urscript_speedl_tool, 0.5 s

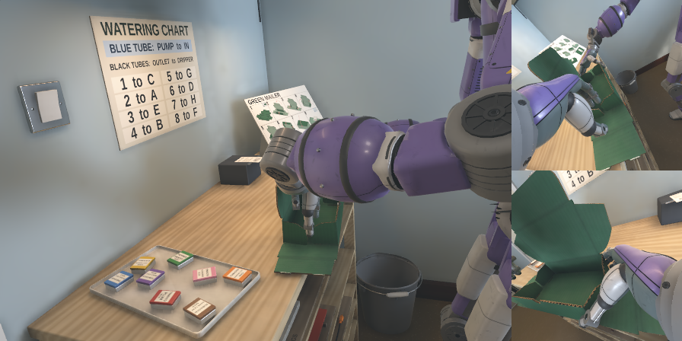R 137 389 953, -23 56 -79, -96 0 28, 96, tips 14 -17 119, 21 118 116, 5 117 119, -12 114 118. L 75 334 691, 3 99 15, -22 15 -96, 46, tips 15 -16 125, 23 -77 125, 6 -77 125, -10 -40 66. Base. Camera 1241, -3 30 95, 99 11 0

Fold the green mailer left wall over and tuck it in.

speedl(in_tool([0.000, 0.000, 0.000, 0.00, 0.00, 0.00]), a=5) # right
rq_move(0) # right
set_thumb([0.000, 0.000, 0.000]) # right
set_index([0.000, 0.000, 0.000]) # right
set_middle([0.000, 0.000, 0.000]) # right
set_ring([0.000, 0.000, 0.000]) # right
speedl(in_tool([0.016, 0.211, 0.064, 0.56, 0.02, 0.07]), a=5) # left
rq_move(131) # left
set_thumb([0.000, 0.000, 0.000]) # left
set_index([0.000, 0.000, 0.000]) # left
set_middle([0.000, 0.000, 0.000]) # left
set_ring([0.000, 0.000, 0.000]) # left
set_base([0.000, 0.000, 0.000])
